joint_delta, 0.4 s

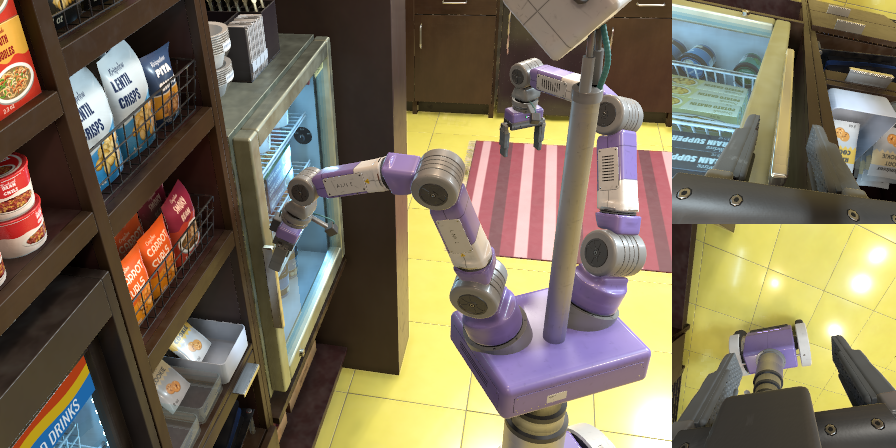R joints -6 24 9 74 -23 87 17, 484 -174 467, 0 0 -100, 0 -100 0, 94. L joints 48 -8 -4 101 -18 48 11, 251 584 442, 20 34 -92, -85 52 0, 49. Torso joints 155. Camera -1139 789 1437, 81 -20 -55, -28 -96 -6

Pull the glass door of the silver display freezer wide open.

R500501500499500500500500 L503529493486506475496500
